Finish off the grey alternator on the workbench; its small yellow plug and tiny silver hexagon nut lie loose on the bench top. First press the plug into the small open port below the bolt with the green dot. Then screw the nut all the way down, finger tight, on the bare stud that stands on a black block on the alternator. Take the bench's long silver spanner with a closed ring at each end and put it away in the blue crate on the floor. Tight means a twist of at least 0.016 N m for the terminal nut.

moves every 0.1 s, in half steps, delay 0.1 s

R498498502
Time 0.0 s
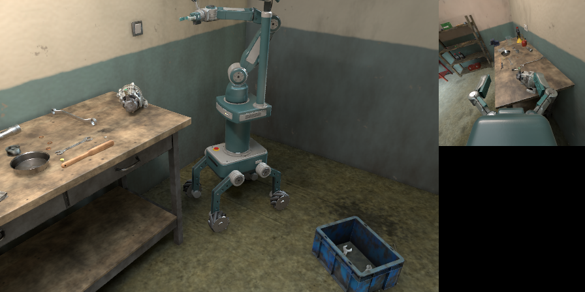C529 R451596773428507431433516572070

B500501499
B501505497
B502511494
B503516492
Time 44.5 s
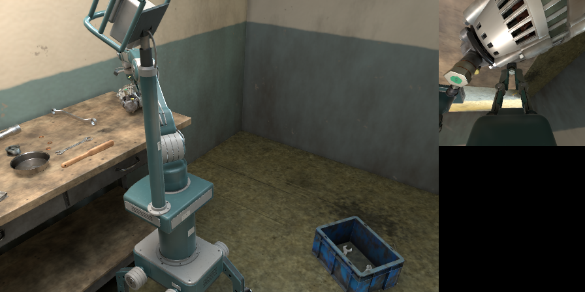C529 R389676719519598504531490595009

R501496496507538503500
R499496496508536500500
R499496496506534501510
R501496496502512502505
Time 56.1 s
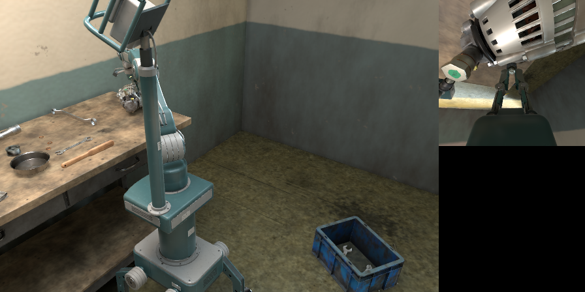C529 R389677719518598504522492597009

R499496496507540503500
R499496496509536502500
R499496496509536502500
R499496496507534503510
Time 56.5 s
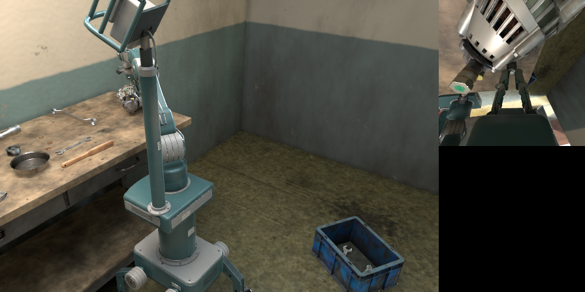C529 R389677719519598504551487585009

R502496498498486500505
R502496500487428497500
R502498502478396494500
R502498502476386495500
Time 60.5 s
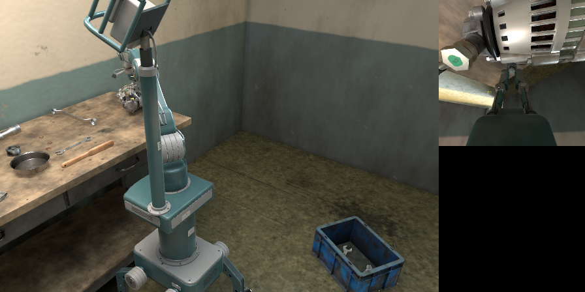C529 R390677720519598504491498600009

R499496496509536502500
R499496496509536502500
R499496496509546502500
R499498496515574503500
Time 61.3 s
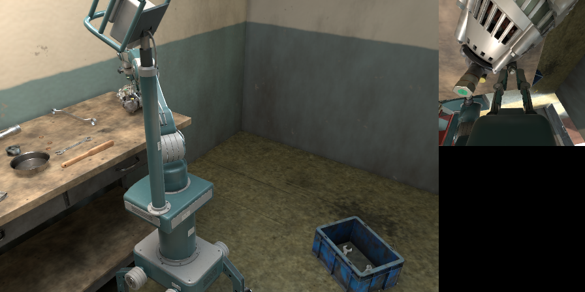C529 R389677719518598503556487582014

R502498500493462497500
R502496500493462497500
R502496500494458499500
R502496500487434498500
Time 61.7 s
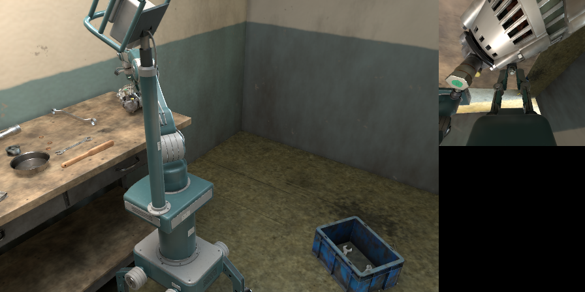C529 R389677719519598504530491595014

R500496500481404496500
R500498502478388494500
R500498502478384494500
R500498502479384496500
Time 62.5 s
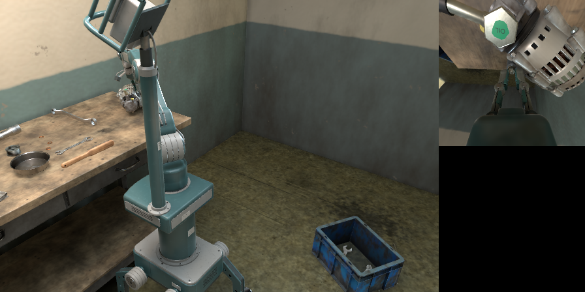C529 R389677720518598504426511567011

R503496493524616505500
R501498494524618505500
R501498494522618506500
R499498494522614506500
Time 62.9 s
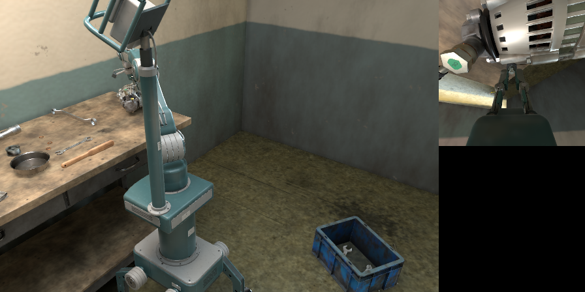C529 R390677720519598504503495600010

R499498494522608506510
R499498496513562503504
R502496498500504500500
R502496498494470499500
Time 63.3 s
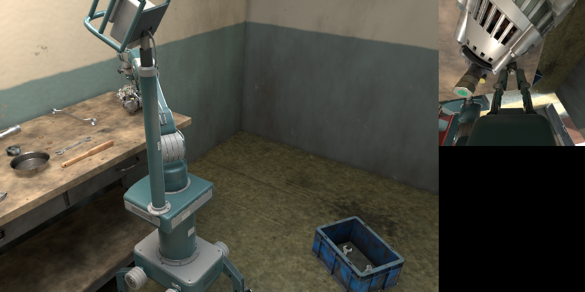C529 R389677719519598504557486581014

R502496500494462499500
R502496500494462499500
R502496500493462497500
R502496500489442498500
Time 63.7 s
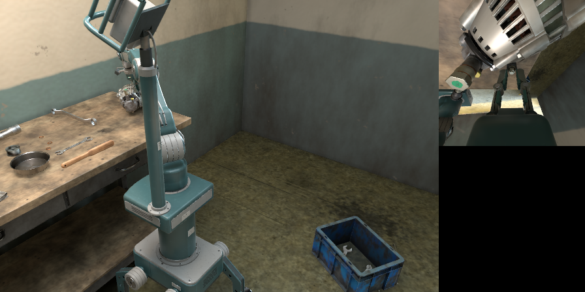C529 R389677719518598504533490594014

R500496500483412497500
R500496502478392494500
R500498502478382494500
R500498502476382495500
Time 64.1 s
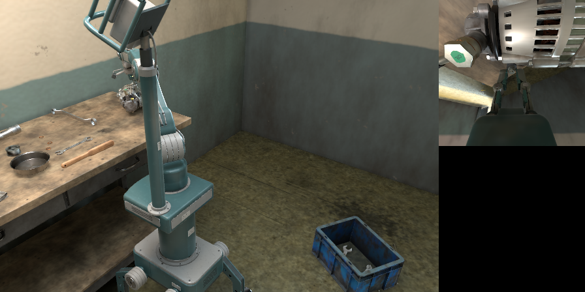C529 R389677720519598504467503594014

R498496500476384495486
R500498500489446498500
R502496498509536502500
R503496495519598504500
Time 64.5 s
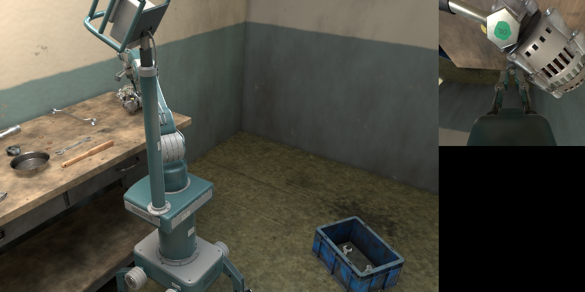C529 R389677720519598503423512563010

R503496495524616505500
R503496495524618505500
R501496494522616506500
R501496494522616506500
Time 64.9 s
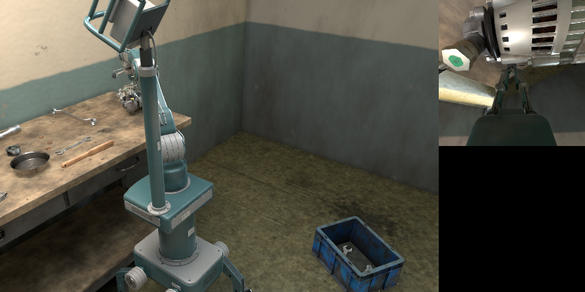C529 R389677720519598504496497600010

R501496494522612506500
R501496494515578503510
R501496496504520499504
R502496498496476499500
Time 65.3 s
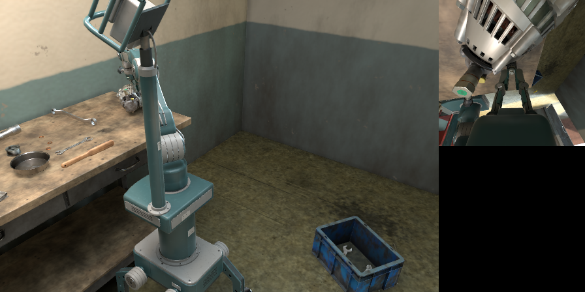C529 R389677719518598504558486580013

R500498500494464499500
R502498500494462499500
R502496500493462497500
R502496500489450498500
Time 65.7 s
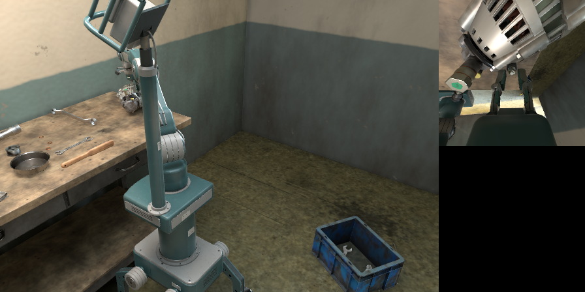C529 R389677719518598504535490593018

R500496500485420497500
R502496502483408495500
R500496500487428497500
R500498500491452498500
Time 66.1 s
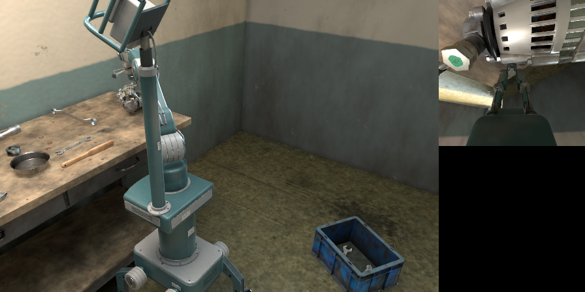C529 R389677720519598504480500598014

R500496498492460500500
R500496500492462500500
R502498500493464497500
R502498498491456498500
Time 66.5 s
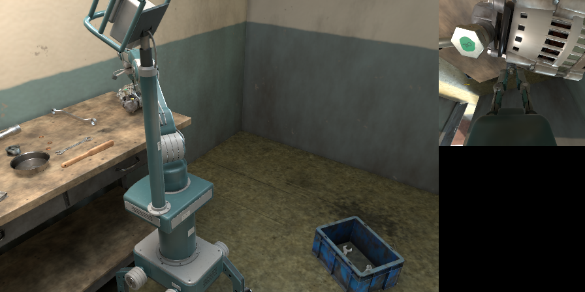C529 R389677720518598504451506587014

R500496498487430497500
R498496500485420497500
R498498500491450498500
hold
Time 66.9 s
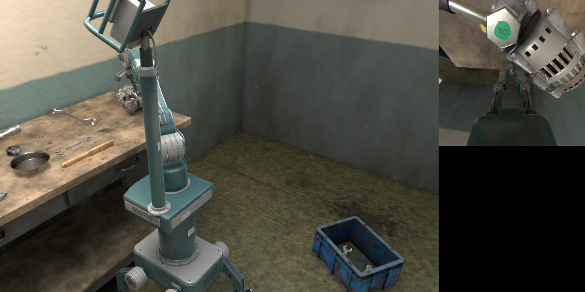C529 R389677721519598504417514554014

R502496498500498500500
hold
hold
R503496495509542502486
R503496495517586505500
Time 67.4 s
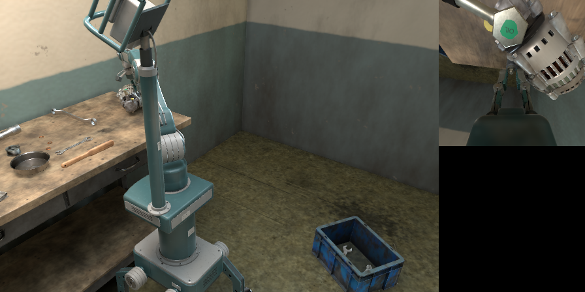C529 R389677721519598504416514552014

R503496495520608506500
R503496495522614506500
R501496494521616504500
R501496494524616505500
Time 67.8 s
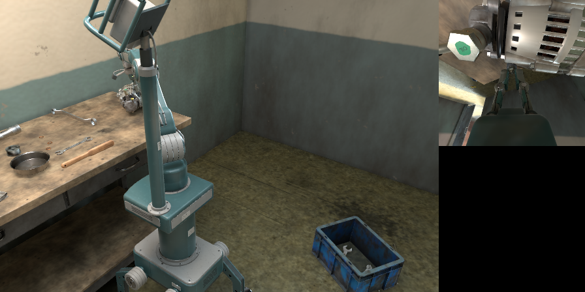C529 R389677720518598504472501596010

R501496494524616505500
R499496494519602504510
R501496496504528501504
R502496500489444498500
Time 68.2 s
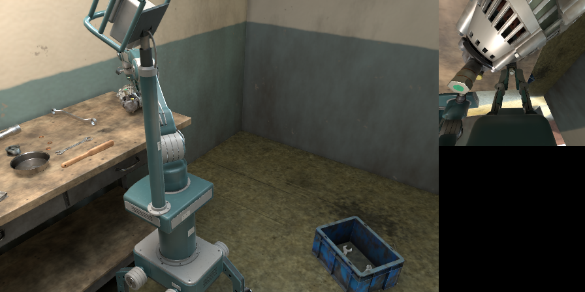C529 R389677719519598504552487584013

R502498502485422497500
R502498500489442498500
R502496500492458500500
R500496500494462499500
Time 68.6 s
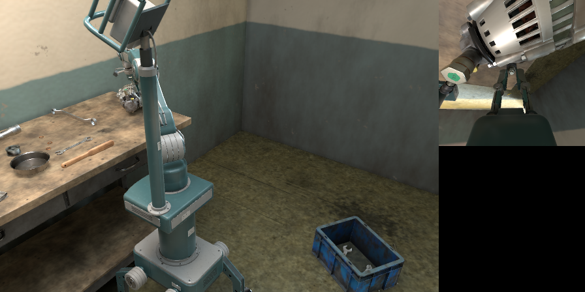C529 R390677720519598504514494599014

R500498500493464497500
R500496498493462497500
R502496500489440498500
R500496500483408495500
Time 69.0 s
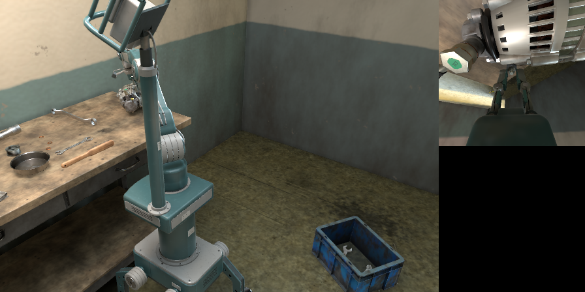C529 R389677720519598504486499599014

R498498502478390494500
R498498500479388496486
R502498500489452498500
R504496497509544502500
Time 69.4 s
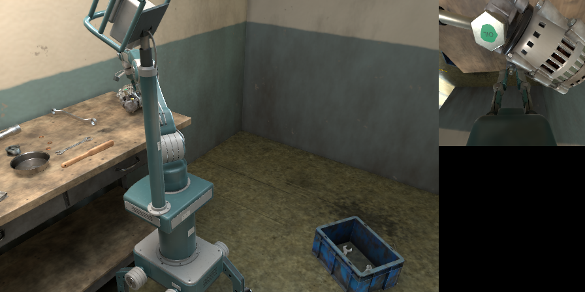C529 R389677721518598504422512562014

R503496495519600504500
R503496495524618505500
R503496493524618505500
R501496494522614506500
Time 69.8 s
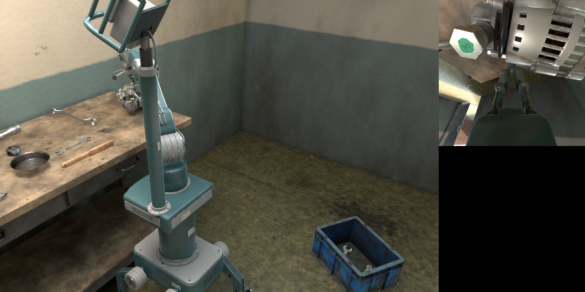C529 R389677720518598504467503594010

R501496494517592505500
R501496496511562502500
R501496496509544502500
R501496496509538502500
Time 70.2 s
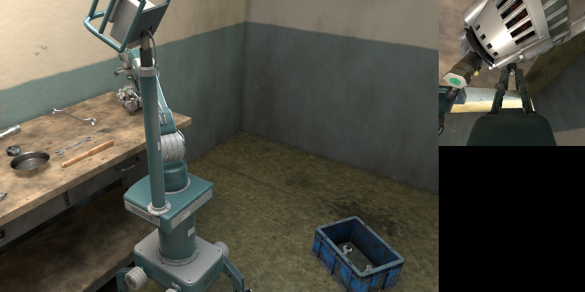C529 R389677719519598504532490594010

R501496496507536503500
R499496496506536501500
R502496498500504500510
R502496500489446498504
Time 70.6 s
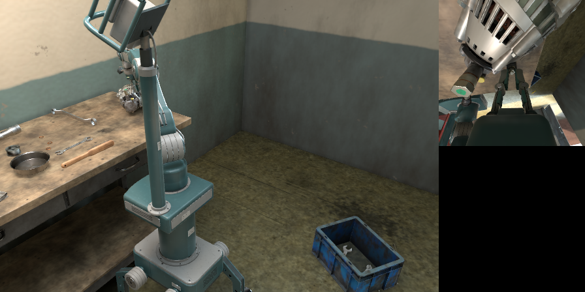C529 R389677719519598504558486581010

R502496502481404496500
R500498502479388496500
R500498502479384496500
R500496502478384494500
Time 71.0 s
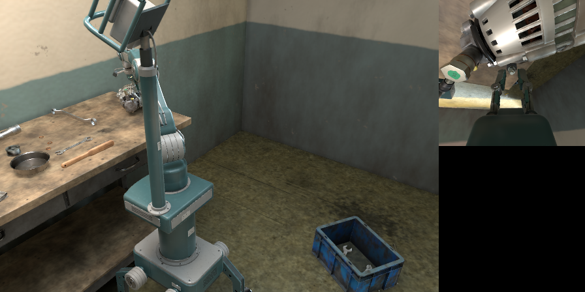C529 R389677720518598504503496600020

R500496502478382494500
R498498500478384494500
R500498500485426497486
R502496498502516502500
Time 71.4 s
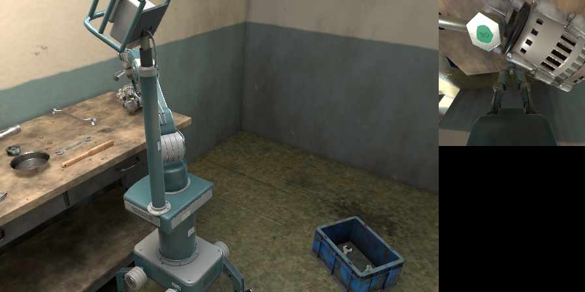C529 R389677721519598504426511566014

R503496495517588505500
R503496495524614505500
R503496493524618505500
R501496494522616506500
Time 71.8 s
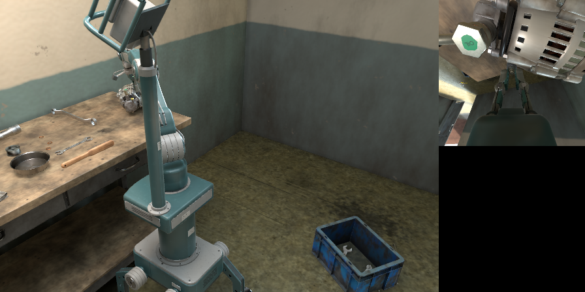C529 R389677720518598504460504592010

R501496494522614506500
R501496494522612506500
R499496496515578503510
R502496498498492500504
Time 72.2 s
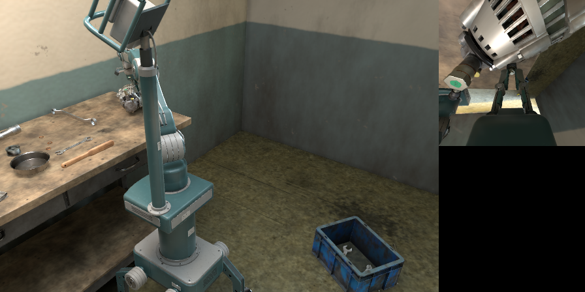C529 R389677719518598504543488589010

R502496500487430497500
R502496500487430497500
R500496500491450498500
R502496500492460500500
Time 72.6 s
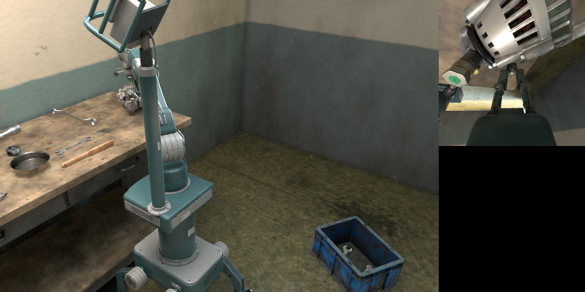C529 R389677719519598504519493598014

R502498500492462500500
R502498500493462497500
R500496500493456497500
R500496500487428497500
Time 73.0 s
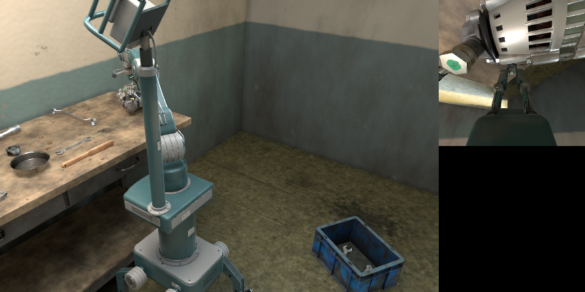C529 R390677720519598504490498599014

R500496502481406496500
R500498500485422497500
R500498498489446498500
R500496498494460499500
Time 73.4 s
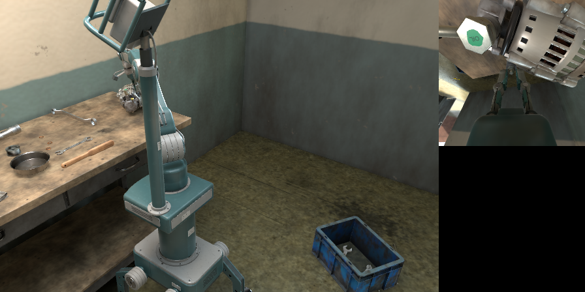C529 R389677720519598504438509578014

R500496500494462499500
R500496498493462497500
R500498498494474499486
R502498498504528501500
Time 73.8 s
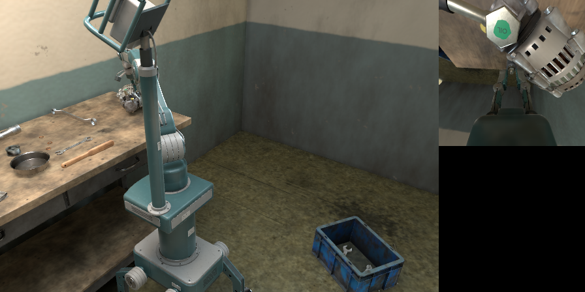C529 R389677721519598504418513556014

R504496497517584503500
R503496495522612506500
R503496495524616505500
R503496493524618505500
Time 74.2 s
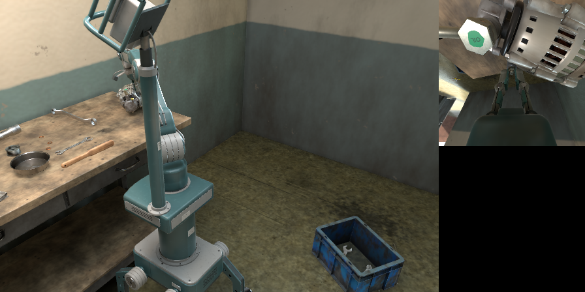C529 R389677720518598504452506587010

R501496494522612506500
R501496496515584505500
R501496496511554502500
R501496496508540500500
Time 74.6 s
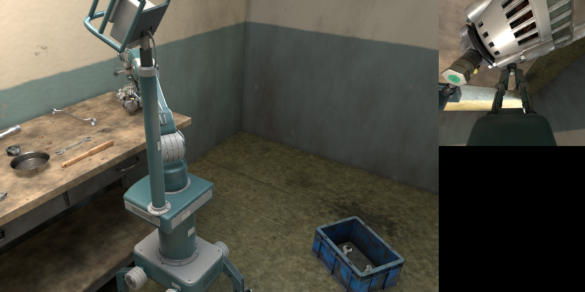C529 R389677719518598504527491596010

R501496496506536501500
R501496496507536503500
R501496496507534503510
R502496498498488498504
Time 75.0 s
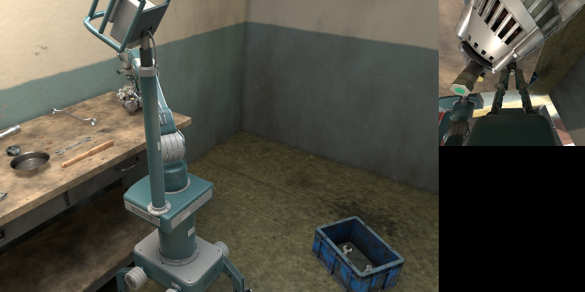C529 R389677719518598504553487583010

R502496500487428497500
R500498502481396496500
R502496502478386494500
R500496502476384495500
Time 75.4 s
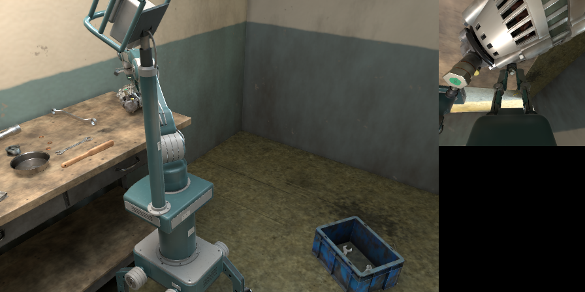C529 R389677720518598504518493598014

R500496502476382495500
R498498502479384496500
R498498500479386496486
R500498500491452498500
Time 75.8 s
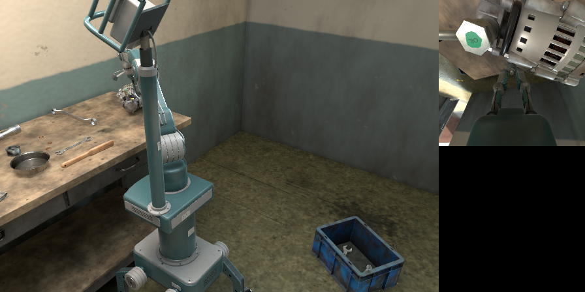C529 R389677720518598504436509577014

R504498497509544502500
R503496495519600504500
R503496495522616506500
R501496494524616505500
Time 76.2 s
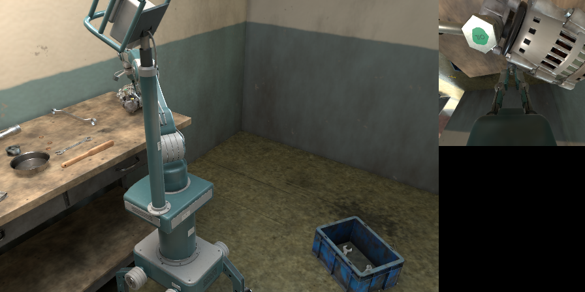C529 R389677720518598504447507584010

R501496494524616505500
R501496494517594505500
R501496496511562504500
R499496496509542502500
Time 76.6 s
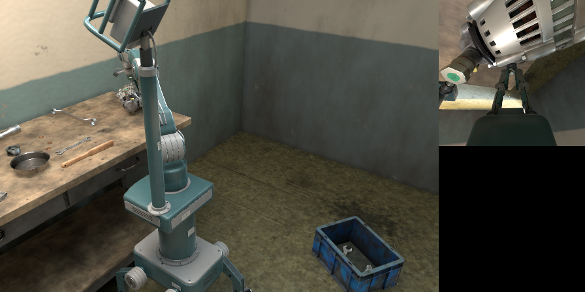C529 R390677719518598504524492597010

R499496496508538500500
R499496496506538501500
R499496496507536503500
R502496498502502502510
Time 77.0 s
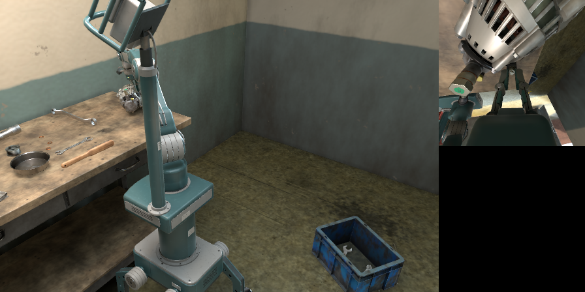C529 R389677719519598503552487584010

R502496500489444498504
R502496502481404496500
R502496502479388496500
R500496502479384496500
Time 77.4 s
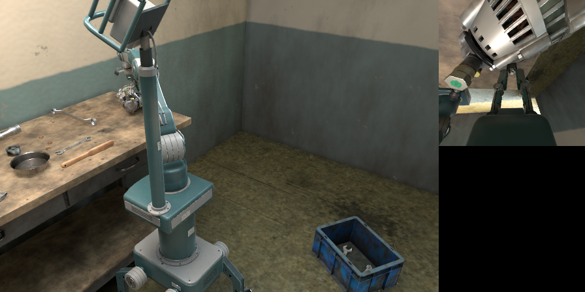C529 R389677719519598504524492597014

R500498502478384494500
R498498502478386494500
R498496500479390496500
R500496500483414497500
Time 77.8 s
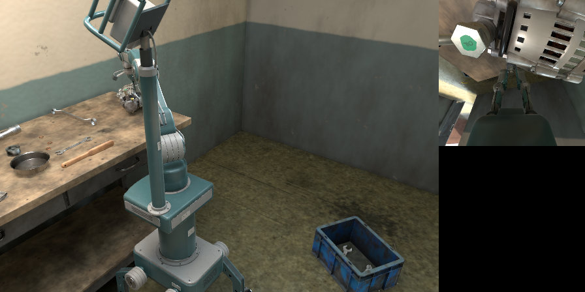C529 R389677720519598504442508581014

R500498498491456498500
R500498498
hold
hold
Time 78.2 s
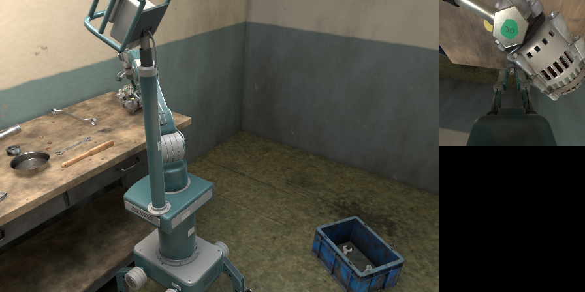C529 R389677721519598503416514552014

R501496496509542502486
R503496495517586505500
R503496495522608506500
R503496495521608504500
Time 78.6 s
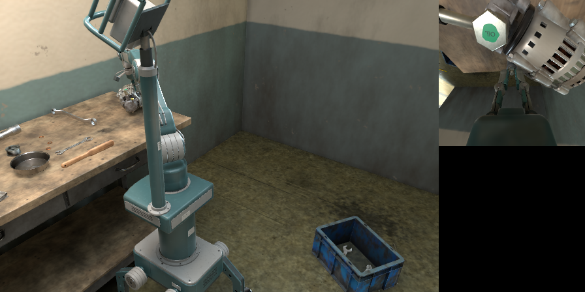C529 R389677720518598504436509576011

R501496496517584503500
R501496496511554502500
R501496496509540502500
R501496496507538503500
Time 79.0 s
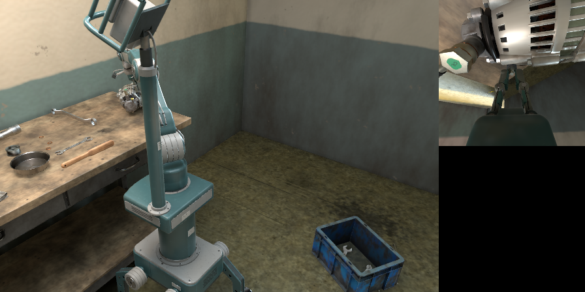C529 R389677720519598504492498600010

R501496496507538503500
R501496496507538503500
R501496496508538500500
R501496496508538500500
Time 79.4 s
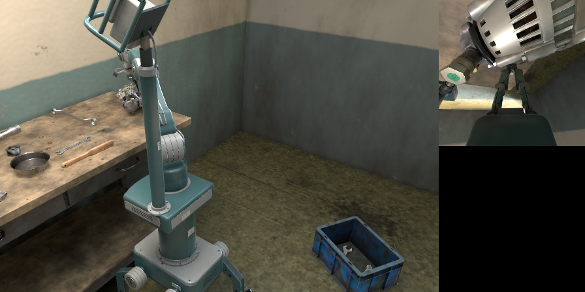C529 R389677720518598504521492597010

R501496496507536503500
R501496496507536503500
R501496496506536501500
R501496496506534501510
